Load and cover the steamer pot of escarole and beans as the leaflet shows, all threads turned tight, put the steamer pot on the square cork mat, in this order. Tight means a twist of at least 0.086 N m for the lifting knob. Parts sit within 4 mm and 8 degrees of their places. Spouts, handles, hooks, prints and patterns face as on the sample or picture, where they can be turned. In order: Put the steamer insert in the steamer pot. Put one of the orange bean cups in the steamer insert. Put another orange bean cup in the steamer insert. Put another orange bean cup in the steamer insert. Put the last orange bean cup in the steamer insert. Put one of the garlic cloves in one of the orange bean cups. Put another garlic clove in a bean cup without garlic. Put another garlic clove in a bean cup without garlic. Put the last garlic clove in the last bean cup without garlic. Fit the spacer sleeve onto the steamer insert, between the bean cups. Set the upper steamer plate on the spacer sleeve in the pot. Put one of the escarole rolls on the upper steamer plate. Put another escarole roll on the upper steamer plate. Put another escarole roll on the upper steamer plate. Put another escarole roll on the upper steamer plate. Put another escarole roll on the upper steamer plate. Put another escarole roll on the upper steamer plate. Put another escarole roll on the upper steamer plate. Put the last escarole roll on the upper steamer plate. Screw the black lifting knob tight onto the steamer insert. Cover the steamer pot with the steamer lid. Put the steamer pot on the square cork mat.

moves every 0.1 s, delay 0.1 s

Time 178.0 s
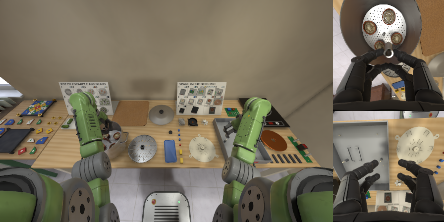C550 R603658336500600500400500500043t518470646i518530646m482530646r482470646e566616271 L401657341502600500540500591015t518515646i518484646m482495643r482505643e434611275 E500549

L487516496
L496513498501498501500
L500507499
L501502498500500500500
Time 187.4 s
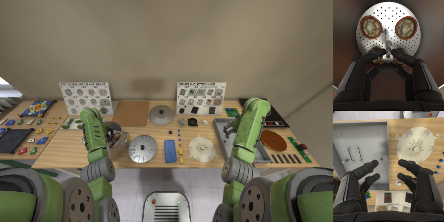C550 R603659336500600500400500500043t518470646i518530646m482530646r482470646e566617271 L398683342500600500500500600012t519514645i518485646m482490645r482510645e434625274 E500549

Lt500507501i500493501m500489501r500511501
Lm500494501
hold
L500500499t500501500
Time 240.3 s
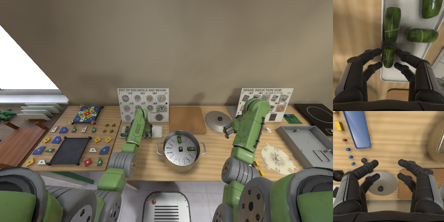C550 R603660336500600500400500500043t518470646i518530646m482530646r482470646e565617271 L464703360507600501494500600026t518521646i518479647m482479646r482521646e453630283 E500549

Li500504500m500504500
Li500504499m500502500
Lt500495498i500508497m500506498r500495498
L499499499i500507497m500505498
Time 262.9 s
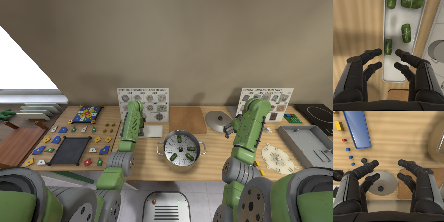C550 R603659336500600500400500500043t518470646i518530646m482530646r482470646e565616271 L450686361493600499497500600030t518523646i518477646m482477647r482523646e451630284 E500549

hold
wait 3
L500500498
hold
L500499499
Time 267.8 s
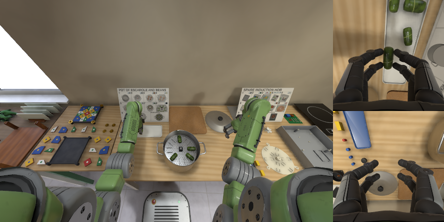C550 R603659336500600500400500500043t518470646i518530646m482530646r482470646e566616271 L450683359493600500496499600022t518519646i518481646m482480646r482518646e452629281 E500549

L537468484499513500500i500503499m500503499r500498499
L541470482499514500500t500497499i500504499r500497499
L542472481499515500500m500504499
L544477480499516500500
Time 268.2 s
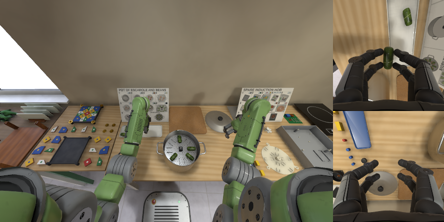C550 R603659336500600500400500500043t518470646i518530646m482530646r482470646e565616271 L466669353493600502515499599021t518519646i518481646m482481646r482518645e457625277 E500549

L546482480499516499500
L548489479500516499500
L549494479500517500500m500503499
L548498478499517500500
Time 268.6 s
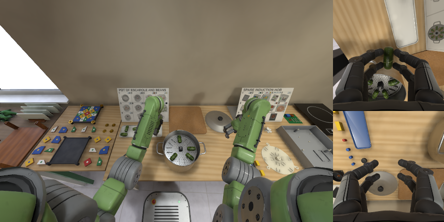C550 R603659336500600500400500500043t518470646i518530646m482530646r482470646e565616271 L486663344493600503539499592021t518519646i518482646m482481646r482518645e464622273 E500549

L547500479499517499500
L543504481500515499500
L536510484500513500500r500496499
L523521489500509500500
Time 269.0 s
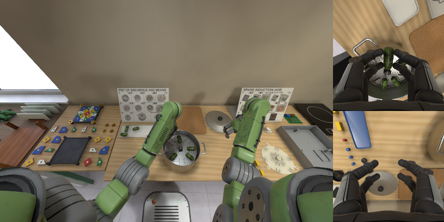C550 R603659336500600500400500500043t518470646i518530646m482530646r482470646e565616271 L508665335493600504562501579021t518519646i518482646m482481646r482518645e470623271 E500549

L510529494500504499500
L502527497r500497499
L499518498
L499508499t500498500i500503500m500502500r500498500
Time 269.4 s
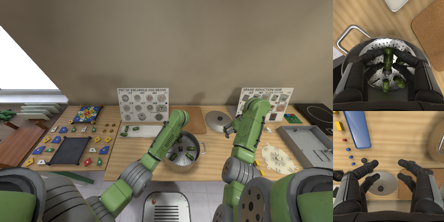C550 R602659336500600500400500500043t518470646i518530646m482530646r482470646e565616271 L511676334494600504564501576021t518518646i518482646m482481646r482517645e470628270 E500549

Lt500499500i500502500m500501500r500499500
hold
hold
L497502501
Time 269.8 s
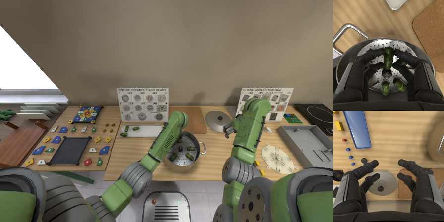C550 R603659336500600500400500500043t518470646i518530646m482530646r482470646e565616271 L511677334494600505564500577021t518519646i518481646m482481646r482518646e470629270 E500549

L495505502500499499500
L495506502
L497507501
L498507500
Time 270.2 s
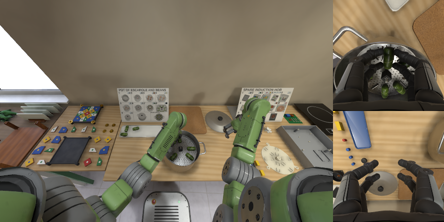C550 R603659336500600500400500500043t518470646i518530646m482530646r482470646e565616271 L510679335495600504564500577021t518519646i518481646m482481646r482518646e469630270 E500549

L498506499i500502499
Lt500499500i500501500m500501500r500499500
Lt500501500i500499500m500499500r500501500
Lt500502500m500498500r500502500
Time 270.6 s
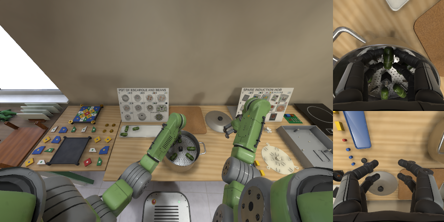C550 R603659336500600500400500500043t518470646i518530646m482530646r482470646e565616271 L510681335495600504564500577022t518519646i518481646m482480647r482518646e469631270 E500549

Lt500502500i500498500m500498500r500502500
hold
L499499499t500501500i500498500m500499500r500502500
L499495499r500502500
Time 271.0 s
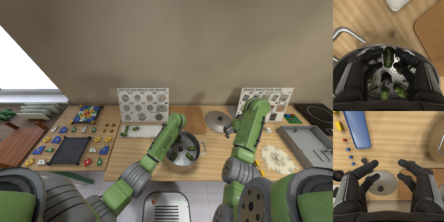C550 R603659336500600500400500500043t518470646i518530646m482530646r482470646e565616271 L510681335495600504564500577026t518521646i518479646m482478647r482520646e469631270 E500549

L499490499t500501500
L499487499i500499500r500502500
L499487499
L499492498
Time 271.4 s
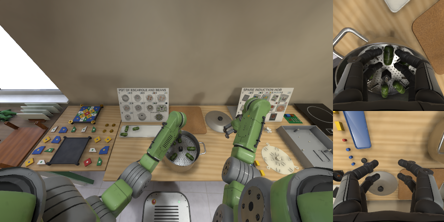C550 R603659336500600500400500500043t518470646i518530646m482530646r482470646e565616271 L510676335495600504564500577028t518522646i518478646m482478647r482522646e469629270 E500549

L499496499
hold
hold
L499493499
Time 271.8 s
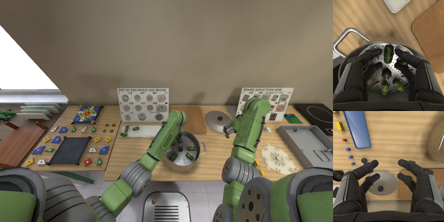C550 R603659336500600500400500500043t518470646i518530646m482530646r482470646e565616271 L510675335495600504564500577028t518522646i518478646m482478647r482523646e469628270 E500549

L500485498t500501500i500499500m500499500
L501479497
L501477497500499500500
L494483500500497500500
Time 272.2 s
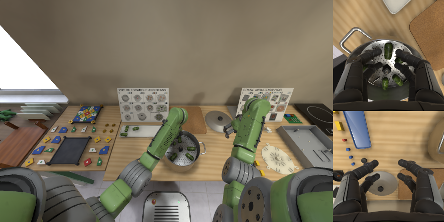C550 R603659336500600500400500500043t518470646i518530646m482530646r482470646e565616271 L510667335495600505563500578030t518523646i518477646m482477647r482523646e470625271 E500549

L485492506500495500500
L472498514500490500500
L462499520500486500500
L455499524500484500500
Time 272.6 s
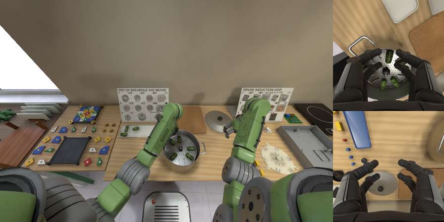C550 R602659336500600500400500500043t518470646i518530646m482530646r482470646e565616271 L500665341495600504552499586030t518523646i518477646m482477647r482523646e467624273 E500549

L452500525500483500500
L451502525500483500500
L452503525500483500500
L453508525500483501500
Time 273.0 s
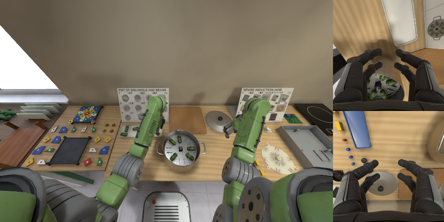C550 R603659336500600500400500500043t518470646i518530646m482530646r482470646e565616271 L479666352495600501528500596030t518523646i518477646m482477647r482523646e461624279 E500549

L453512524501483501500
L455517523501483501500
L456521523501484501500
L456523523501485500500
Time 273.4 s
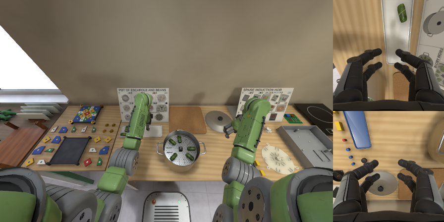C550 R603659336500600500400500500043t518470646i518530646m482530646r482470646e565616271 L457675364494600499500501600030t518523646i518477646m482477647r482523646e455625287 E500549

L457523522501485500500
L461522520501485501500
L465520518501487501500
L474514513501491501500
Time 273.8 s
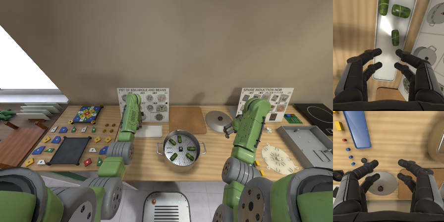C550 R603659336500600500400500500043t518470646i518530646m482530646r482470646e566616271 L441685372494600498479501598030t518523646i518477646m482477647r482523646e449625296 E500549

L484508508501494501500
L494503503
hold
hold
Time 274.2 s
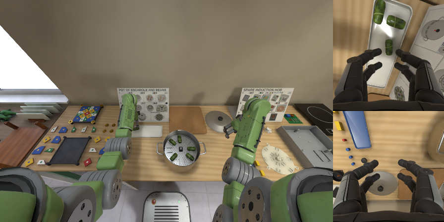C550 R603659336500600500400500500043t518470646i518530646m482530646r482470646e566616271 L438686374493600498476500597030t518523646i518477646m482477647r482523646e447624298 E500549

hold
L498506499500499500500
L496513499500498499500
L494520499500497499500
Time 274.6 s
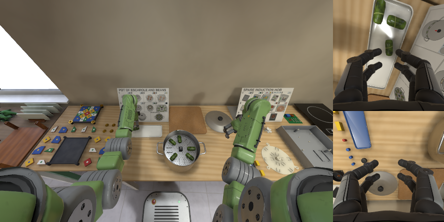C550 R603659336500600500400500500043t518470646i518530646m482530646r482470646e565616271 L437690374494600498474500597030t518523646i518477646m482477647r482523646e446624298 E500549

L494525499501497500500
L496524498501498500500
L498518498
L499514498
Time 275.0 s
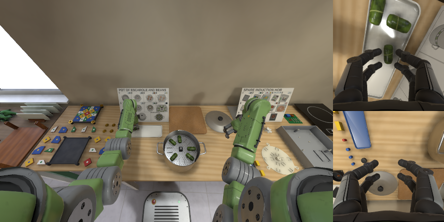C550 R603659336500600500400500500043t518470646i518530646m482530646r482470646e566616271 L436700374494600498471500596030t518523646i518477646m482477647r482523646e446626299 E500549

L500511499
L500506499
hold
hold
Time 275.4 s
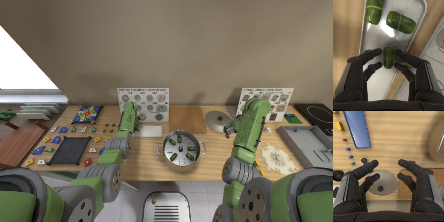C550 R603659336500600500400500500043t518470646i518530646m482530646r482470646e566616271 L436702374494600498472500596030t518523646i518477646m482477647r482523646e446626299 E500549

Lt500498500i500502500m500503500r500498500
Lt500496500i500504500m500505500r500496500
Lm500505500
Lt500496500i500504500m500504500r500496500
Lt500499500m500504499r500498500
Lt500497499i500506498m500507497r500494498
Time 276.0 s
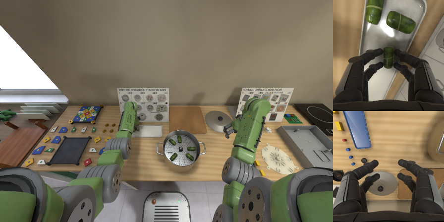C550 R603659336500600500400500500043t518470646i518530646m482530646r482470646e565616271 L436702374494600498472500596023t518519646i518480647m482480647r482520646e446626299 E500549

hold
L500495499m500506498
L500489499i500503499m500505499
L499481499m500504499
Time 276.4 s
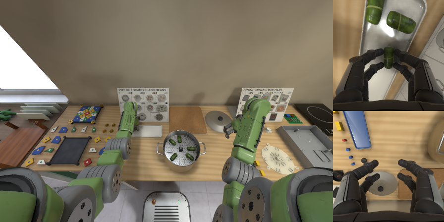C550 R603659336500600500400500500043t518470646i518530646m482530646r482470646e566616271 L436700374494600498472500596021t518519646i518482646m482482646r482519646e446626298 E500549

L499475499
L500478499
L500484499
L500492498
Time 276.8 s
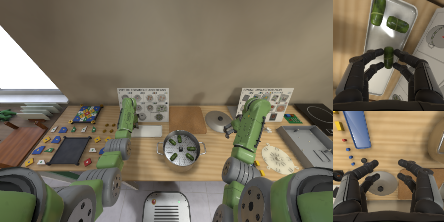C550 R603659336500600500400500500043t518470646i518530646m482530646r482470646e566616271 L436692374494600499472499596021t518519646i518482646m482482646r482519646e446625298 E500549

L499497499r500496499
hold
hold
L500494498
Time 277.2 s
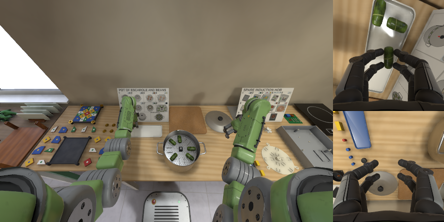C550 R603659336500600500400500500043t518470646i518530646m482530646r482470646e566616271 L436691374493600498472500596021t518518646i518482646m482482646r482519646e446625298 E500549

L502487497
L508478493
L515471488500501500500
L525472480499503500500
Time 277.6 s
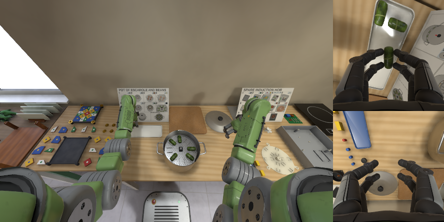C550 R603659336500600500400500500043t518470646i518530646m482530646r482470646e566616271 L439683372494600499472499596020t518518646i518482646m482482646r482519646e447625295 E500549

L534476474499504500500
L538478471499504500500
L538478471499504500500
L537479472499504500500
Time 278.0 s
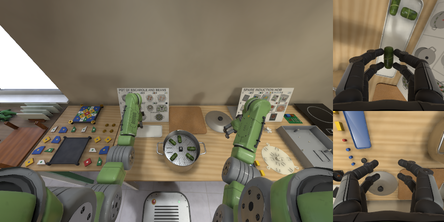C550 R603659336500600500400500500043t518470646i518530646m482530646r482470646e565616271 L454673360493600499478499597020t518518646i518482646m482482646r482519646e453626286 E500549

L537480472499504500500
L538482471499504500500e512491481
L539484470499504499500e511486480
L540488469499504499500e510485480
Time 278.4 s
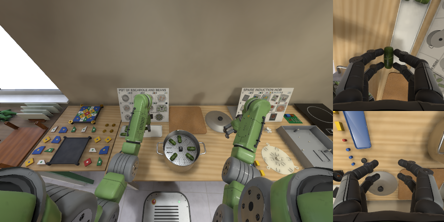C550 R603660336500600500400500500043t518470646i518530646m482530646r482470646e565617271 L471666348493600500484499599020t518518646i518482646m482482646r482519646e458624276 E500549

L541492468499504500500e509488481
L541495469499504500500e509491483
L540498469499504500500e508495485
L540500469499505499500e508496486
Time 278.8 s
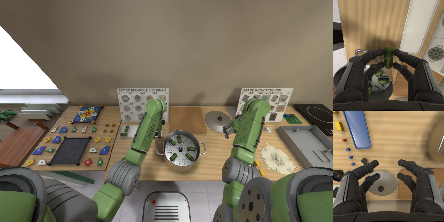C550 R603660336500600500400500500043t518470646i518530646m482530646r482470646e565617271 L487663337493600499489500599020t518518646i518482646m482482646r482519646e462620268 E500549

L539501470499505499500e508499488
L534505473e508504491
L528511478500503499500e506507493
L518522486
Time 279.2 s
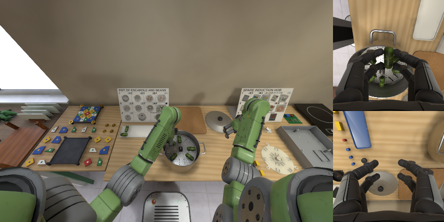C550 R603659336500600500400500500043t518470646i518530646m482530646r482470646e565616271 L504665324493600500495500600020t518518646i518482646m482482646r482519646e465620263 E500549

L508529492
L502525497
L499517499
L499508499
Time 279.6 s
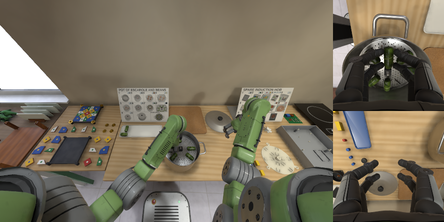C550 R603659336500600500400500500043t518470646i518530646m482530646r482470646e565616271 L507675322493600499496500600020t518518646i518482646m482482646r482519646e465626262 E500549

hold
hold
hold
L496502498
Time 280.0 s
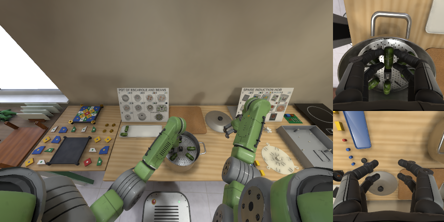C550 R603659336500600500400500500043t518470646i518530646m482530646r482470646e565616271 L507676322493600499496500600020t518518646i518482646m482482646r482519646e465627262 E500549

L494505498
L494507498
L496508498
L497507498t500497499
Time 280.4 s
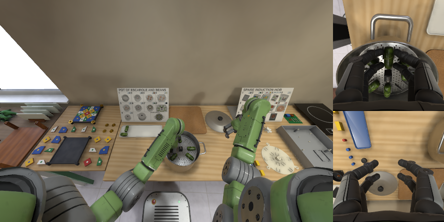C550 R603659336500600500400500500043t518470646i518530646m482530646r482470646e565616271 L505679322493600499496500600020t518518646i518482646m482482646r482519646e464628261 E500549

L499506499t500498499i500502499m500503499r500497499
Lt500499500i500501500m500501500r500499500
Lt500501500i500499500m500499500r500501500
Lt500502500r500502500
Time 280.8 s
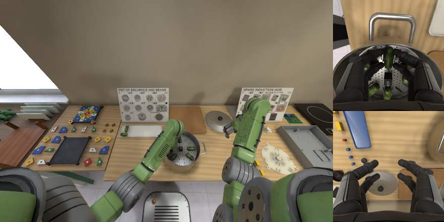C550 R603659336500600500400500500043t518470646i518530646m482530646r482470646e565616271 L505681322493600499496500600022t518519646i518481646m482481646r482519646e464629261 E500549

Lt500503500i500498500m500498500r500502500
Lt500502500
Li500498500m500497500
L499495499t500501500i500498500r500501500
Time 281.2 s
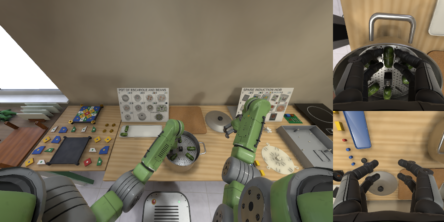C550 R603659336500600500400500500043t518470646i518530646m482530646r482470646e565616271 L505681322493600499496500600025t518521646i518480646m482480646r482521646e464629261 E500549

L499490499
L499487499r500501500
L499487499m500499500
L499492499500500501500
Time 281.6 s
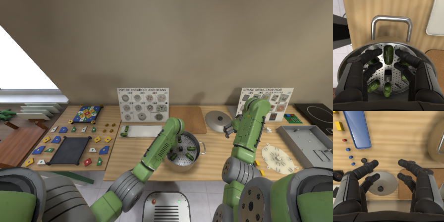C550 R603659336500600500400500500043t518470646i518530646m482530646r482470646e565616271 L505675322493600499496500600028t518522646i518478646m482478646r482522646e464627261 E500549

L499497499
hold
hold
L499493499
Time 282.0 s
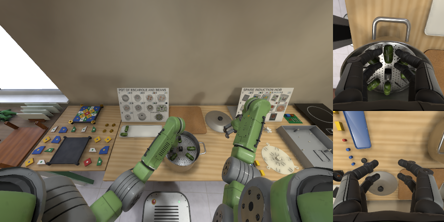C550 R603659336500600500400500500043t518470646i518530646m482530646r482470646e565616271 L505675322492600499496500600028t518522646i518478646m482478646r482522646e464626261 E500549

L499485499t500501500i500499500r500501500
L501479499
L502476499
L496483502500497500500
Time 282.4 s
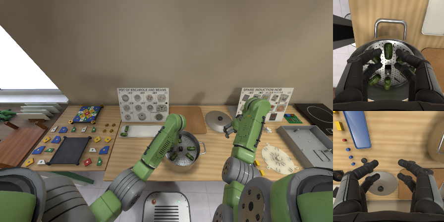C550 R603659336500600500400500500043t518470646i518530646m482530646r482470646e565616271 L506666322493600500495500600029t518523646i518477646m482478646r482523646e465622262 E500549

L487492507501493499500
L474498514502488499500
L464500520502484499500
L457500525502481499500
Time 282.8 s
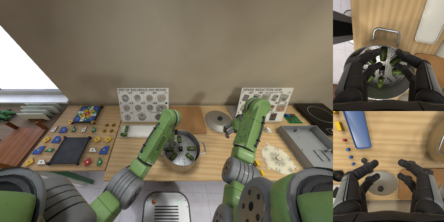C550 R603659336500600500400500500043t518470646i518530646m482530646r482470646e565616271 L494665330494600500476498597029t518523646i518477646m482477646r482523646e462622263 E500549

L454499527502479499500
L453500527503478499500
L454501526503478499500
L454504526502478499500
